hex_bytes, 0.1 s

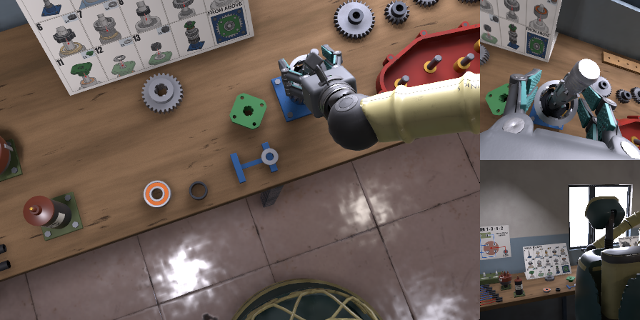R 122 934 369, -23 70 67, 95 -1 33, 75. Base. Camera 1822, 0 98 20, 100 0 0

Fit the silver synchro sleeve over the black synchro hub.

7C97FD82D8008008006BE800800800
